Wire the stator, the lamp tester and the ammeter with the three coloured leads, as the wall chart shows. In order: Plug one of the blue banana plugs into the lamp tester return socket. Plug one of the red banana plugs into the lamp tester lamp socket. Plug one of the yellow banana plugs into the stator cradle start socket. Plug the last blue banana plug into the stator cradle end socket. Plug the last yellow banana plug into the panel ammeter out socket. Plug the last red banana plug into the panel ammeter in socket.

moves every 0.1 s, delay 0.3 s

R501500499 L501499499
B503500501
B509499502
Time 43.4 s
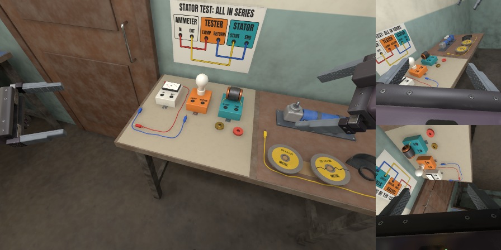C548 R562557316465573558448536423110e627536217 L432568323594512533527535410110e374572220 E493548

R500500500 L500500500 B518499503
B527498505
B535498507
B541497509
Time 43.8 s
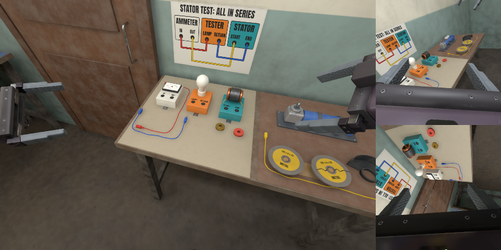C548 R562557316465573558448537423110e627536218 L432567323594511533528535411110e374571220 E493548

B547497510
B551497511
B553497511
B554496511
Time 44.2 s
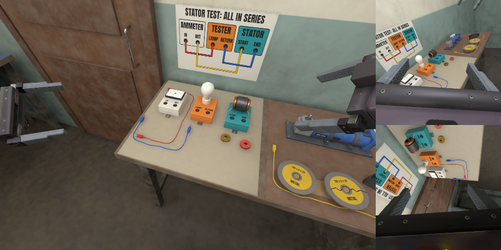C548 R562557316465573558448536423110e627535218 L432568323594512533528535410110e373571220 E493548

B554496511
R501499498 B552497511
B549497510
B545497509
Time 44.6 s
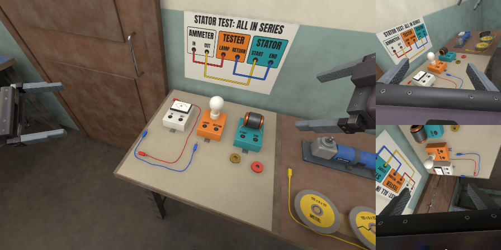C548 R562557316465573558448536423110e627535214 L432568323594512533527535410110e374571217 E493548

B538498508
B531498506
B523498504
B514499503
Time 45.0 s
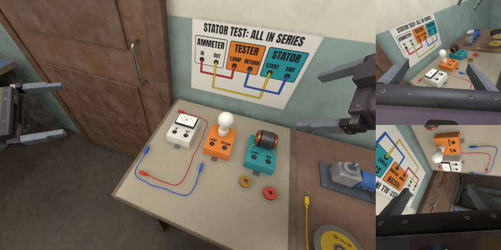C548 R562557315465573558448536423110e627536216 L432568322594512533527535410110e374572218 E493548

hold
hold
hold
hold
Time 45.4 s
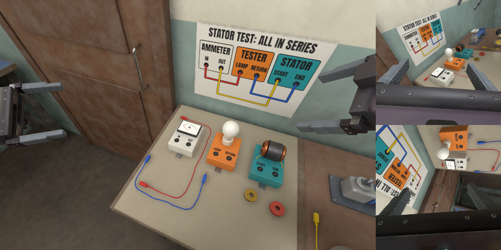C548 R562557315465573558448536423110e627536215 L432568322594512533527535410110e374572218 E493548

hold
hold
hold
hold
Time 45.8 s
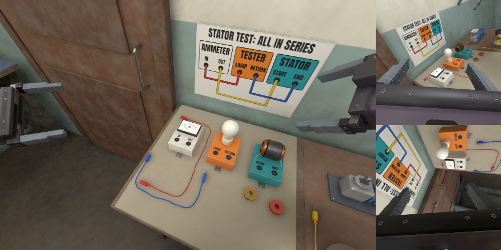C548 R562557316465573558448536423110e627536218 L432568323594512533527535410110e374571220 E493548

hold
hold
E498501
E483507
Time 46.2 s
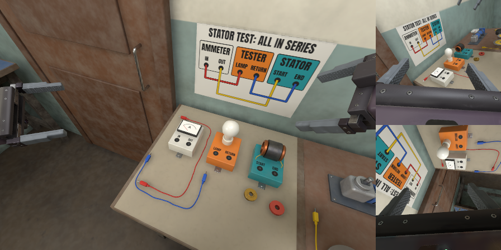C548 R562557316465573558448536423110e627536217 L432568323594511533527535410110e374572220 E493548

E460516
E444522
E448521
hold
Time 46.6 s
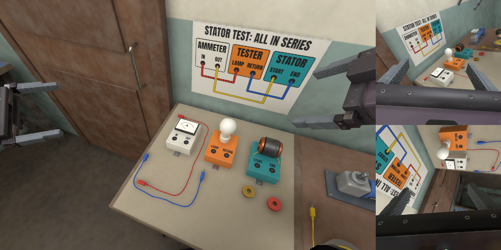C549 R559556318463573557451536421110e627535222 L428567320592512537531535412110e374571215 E491549

hold
hold
hold
hold
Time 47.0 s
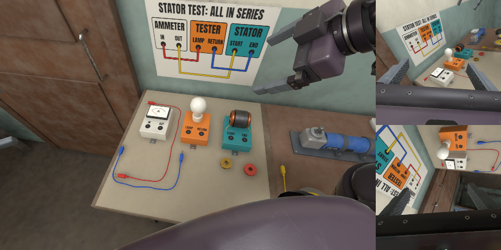C554 R540555329452573548468536413110e626534249 L412566305583512555548535420110e380570191 E479554

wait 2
L505502501500500500493
L510505504500500500486
L518511509499498501500
L526516514497496502479
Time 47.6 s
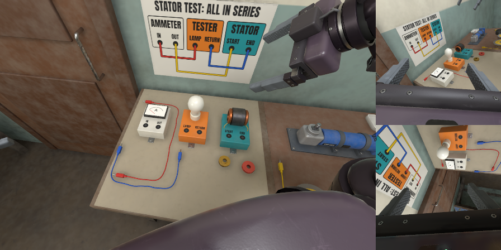C554 R540555329452573548468536412110e626534249 L412566305583512555548535420110e380570190 E479554

L534521517495493502500
L539525518492489503492
L540525518490486504500
L539525516489485504493
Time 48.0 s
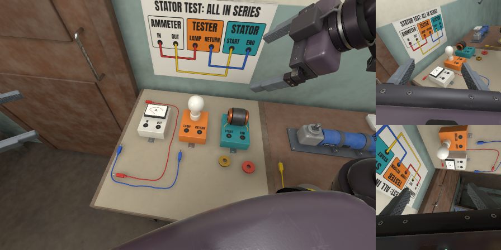C554 R540555329452573548468536412110e626534249 L423573311579516559552532421089e380571192 E479554

L537525514490485504500
L536525513490485503493
L536526511489485502500
L536526510489486502493
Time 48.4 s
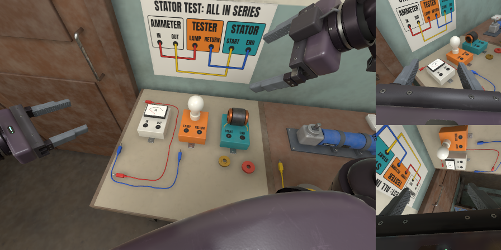C554 R540555329452573548468536412110e626534249 L438584318566529569565525428074e380573194 E479554

L536526508489486502500
L537527506489485501493
L536527503490485501500
L536527501490485501492
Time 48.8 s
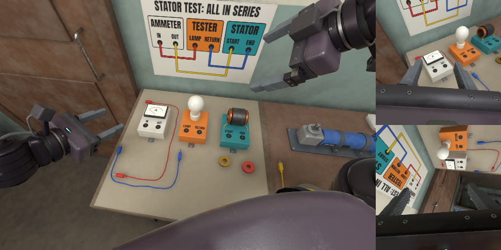C554 R540555329452573548468536412110e626534249 L454595323549542576579516441060e382585206 E479554

L535528498489485500500e537533534
L535530496489484499493e539530528
L533530493490484499500e534522522
L530529490491485499493e524511520
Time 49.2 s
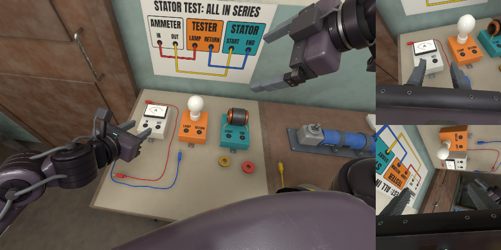C554 R540555329452573548468536412110e626534249 L470608325531555578590509458045e393600223 E479554

L526528488492488499500e511500523
L522527486494490499493
L518525486496493499500
L515525487497496499500
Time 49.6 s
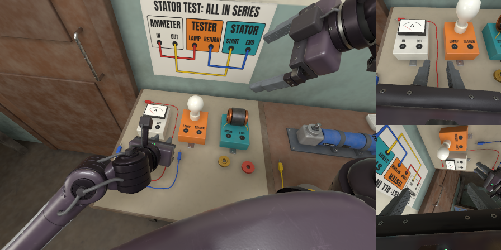C554 R540555329452573548468536412110e625534249 L485621322514567573598502479031e406610234 E479554

L511523489498498500500
L507519491
L504513494
L501508497
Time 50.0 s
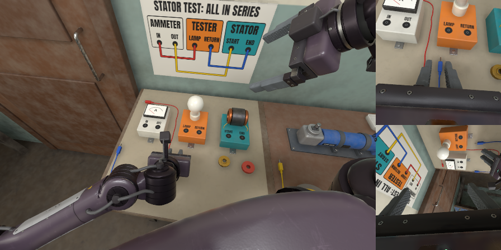C554 R539555329452573548468536412110e626534249 L493634316507571570599500489024e405602248 E479554

L500504498
hold
hold
hold
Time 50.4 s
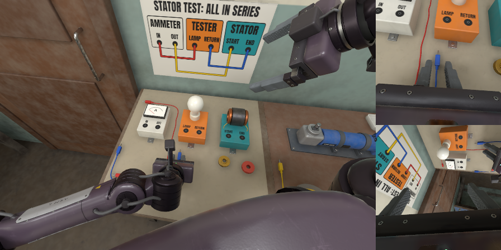C554 R539555329452573548468536412110e626534249 L494638315508571570599500489024e404598253 E479554

hold
L499499499
L499499498
L499499498
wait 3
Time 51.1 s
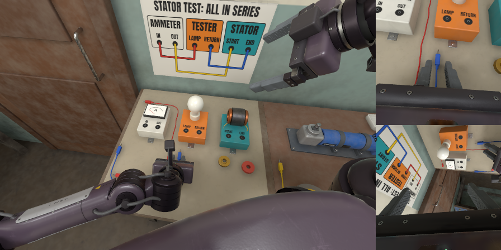C554 R540555329452573548468536412110e626534249 L494638315508571570599500489024e404599252 E479554

L500501501
L500504503
L500508507
L500512510500500499500
L500515511
L500515509
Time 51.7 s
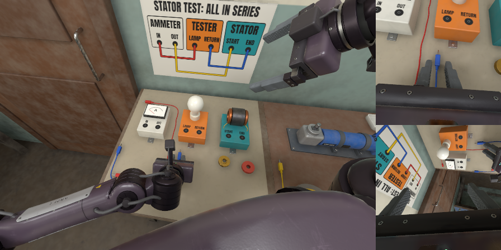C554 R540555329452573548468536412110e626534249 L494639316508571570599500489024e404597254 E479554

L500510505
L500506501
hold
L499500499
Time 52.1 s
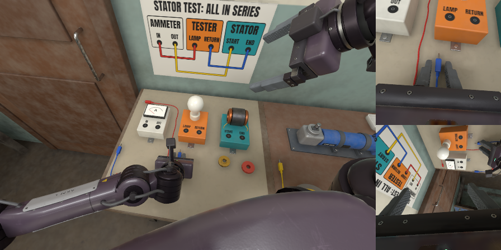C554 R539555329452573548468536412110e626534249 L494646321508571570599500489024e405594258 E479554

hold
L499500499500500500476
hold
hold
hold
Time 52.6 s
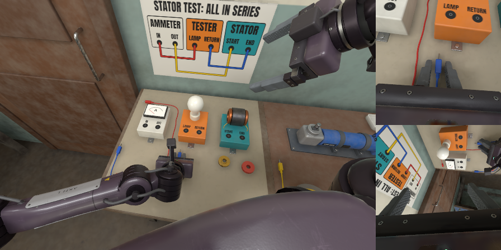C554 R539555329452573548468536412110e626534249 L494647321508571570599500489024e405594258 E479554

hold
hold
hold
hold
hold
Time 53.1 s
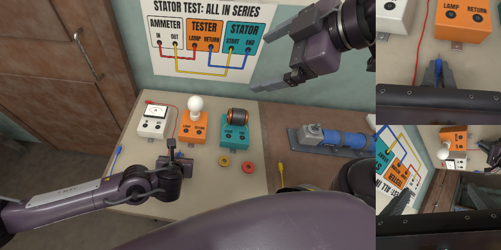C554 R539555329452573548468536412110e626534249 L494647321508571570599500489011e405594258 E479554

hold
L500496499
L500491499
L500483499
L501477499500498498500
L502474500500492492500
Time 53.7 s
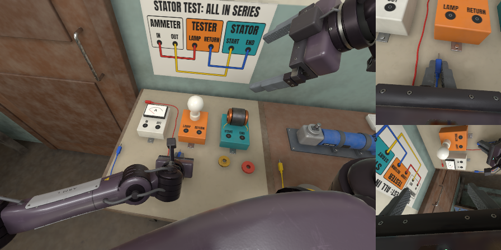C554 R539555329452573548468536412110e626534249 L495645321508571570599499489011e405595257 E479554

L502474502499485485500
L502474503498477478500
L503475503497471472500
L505475503497468469500
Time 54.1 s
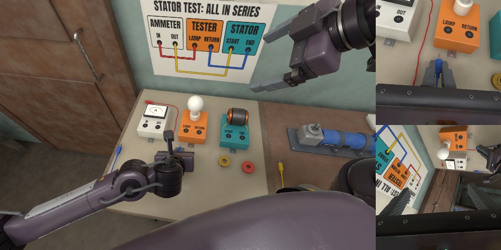C554 R539555329452573548468536412110e626534249 L495636322509571570600491497011e407601252 E479554

L505476504497467468500
L505477505497467468500
L506477506497467468500
L507478506497467468500
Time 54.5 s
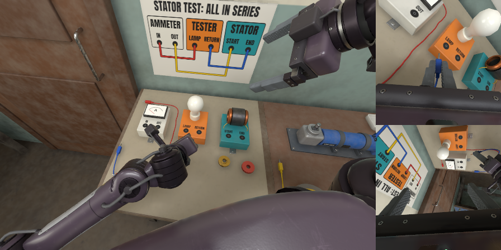C554 R539555329452573548468536412110e626534249 L497625324508571570578451540011e416612244 E479554

L508479508497467468500
L511481510497468468500
L513485511497468469500
L514491513497467468500
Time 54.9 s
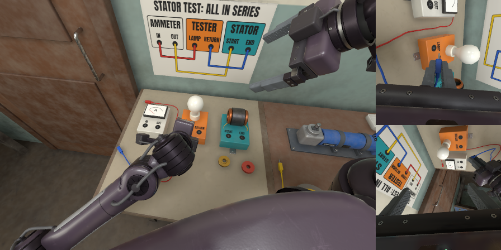C554 R539555329452573548468536412110e626534249 L500616327508571570517430569011e423614246 E479554

L515498514498467468500
L515507512498468468500
L513514509497469468500
L509519507497469468500
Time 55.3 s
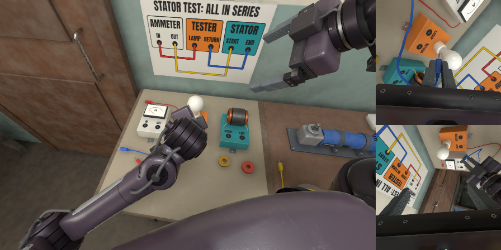C554 R539555329452573548468536412110e625534249 L506611333507571570448442563011e430611255 E479554

L507523505498470470500e518506496
L505525505498478478500e518509491
L503526504499486487500e515511486
L501521503500494494500e511509486
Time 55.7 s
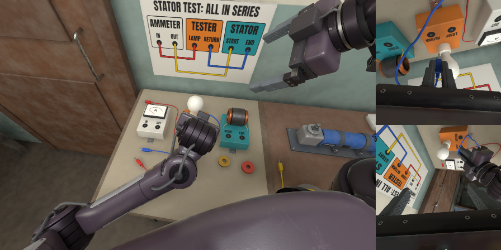C554 R539555329452573548468536412110e625534249 L511618338508570571406482528011e436611258 E479554

L500514501500499498500
L500507499
L500502498500500500500
hold
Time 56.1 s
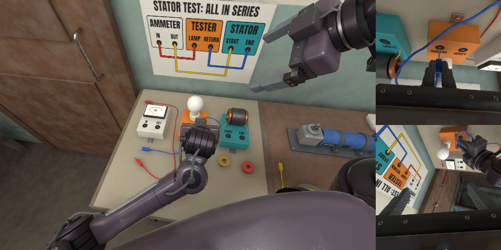C554 R539555329452573548468536412110e625534249 L513628340507570571401500510011e442615253 E479554

hold
hold
hold
hold
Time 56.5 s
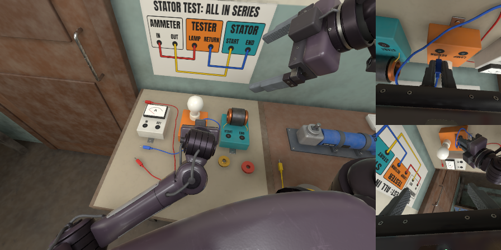C554 R539555329452573548468536412110e625534249 L513630340507570571401500510011e443616251 E479554

L499499499501500500500
L499500499502500499500
L498502499502500499500
L498504499
L499504499
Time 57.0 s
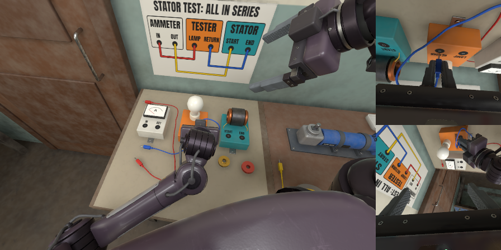C554 R539555329452573548468536412110e625534249 L513630340508569572401500510011e442616251 E479554

L500505499
L500505499
L499506499
L499507499
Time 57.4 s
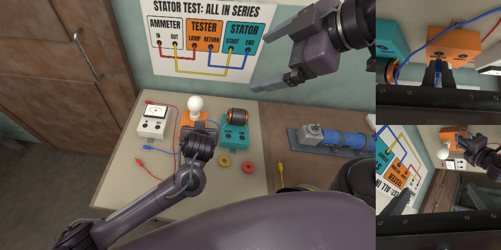C554 R539555329452573548468536412110e625534249 L513632340508569572401501510011e442617249 E479554

L500508499
L500508499
L500509499
L500510499
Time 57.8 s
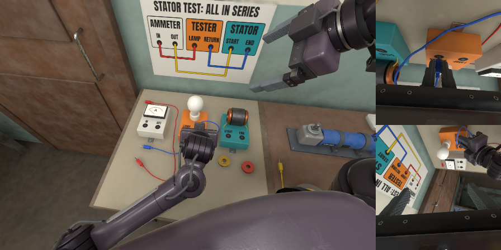C554 R539555329452573548468536412110e625534250 L513633341508568573401501510011e443617249 E479554

hold
L499506499
L499502499
L500501499
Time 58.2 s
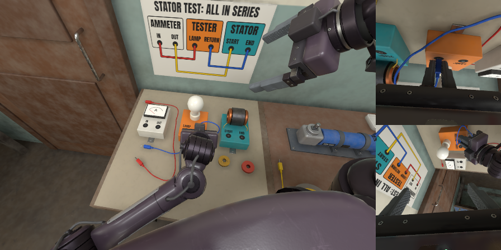C554 R539555329452573548468536412110e626534250 L513635341508567573401501510011e443617248 E479554

L500500499
hold
hold
L500500499500500500513
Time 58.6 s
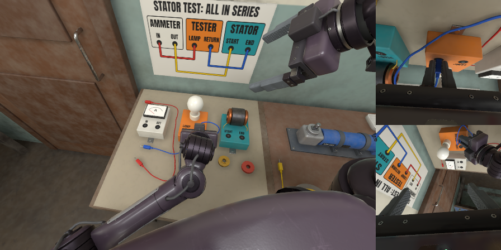C554 R539555329452573548468536412110e625533249 L513634340508569572401500510011e443617248 E479554

hold
hold
hold
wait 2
L499499498
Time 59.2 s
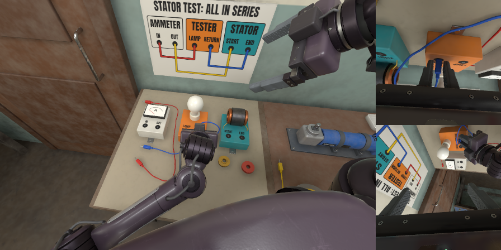C554 R539555329452573548468536412110e625534249 L513635340508569572401500510024e443617248 E479554

hold
hold
hold
R496502501500500500493 L499495496
R493506504500500500486 L497490491
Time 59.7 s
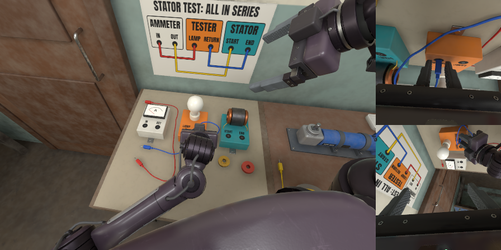C554 R539555329452573548468536412110e625534249 L513635340508569572401500510024e443617248 E479554

R487511508500499501500 L491484485
R480517513499498502483 L483479480500499499500
R472525519498497503500 L471477479500497497500
R467531524498495505493 L461477480499493493500
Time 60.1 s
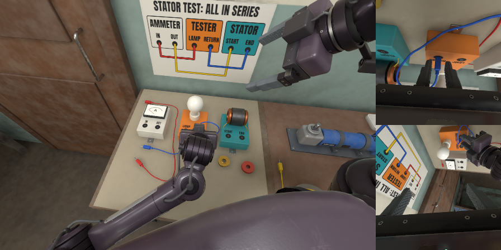C554 R537557331451573548468536412099e625533251 L512632338508569572401500510024e441617249 E479554

R465533527497493507500 L457480483499485485500
R465533527496493508493 L456483485498477478500
R466533526495493508500 L457485486498471473500
R467533525495493507493 L458486488499468470500e474492491
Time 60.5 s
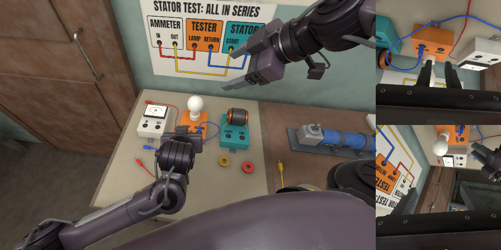C554 R525569340444572541472531409082e625535268 L498622329508569572400509502024e428614250 E479554

R467533525494493506500 L457488489499467468500e478499479
R467532524494493505492 L457489489499467468500e486506469
R467531522494493505500 L458489489499469469500e496510465
R469530521494493505493 L460490490500470471500e506514465
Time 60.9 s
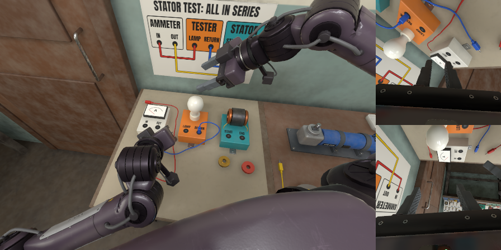C554 R508586354430567526481518404068e615559295 L477615323505568574428553456024e413611242 E479554

R471530521494493504500 L462491491500471472500e516517464
R472528521494493504493 L463491492501472473500e526518466
R472528521495494503500 L463492492501472473500e533517472
R473528520496496502493 L463492492501472473500e537515479
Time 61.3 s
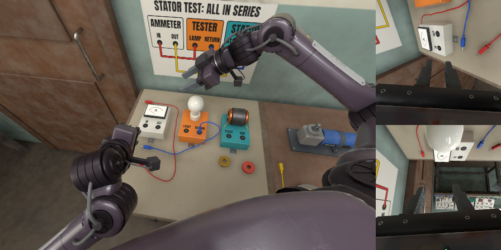C554 R496599363424564513490509401053e605571305 L462611320502567574478573435024e413615230 E479554

R472530520498498501500 L462492492502472472500e540513485
R471531521499499501493 L461492493502472472500e538510494
R472530521 L461492493502472472500e534506502
R473529520501501500493 L460492493502472471500e527503508
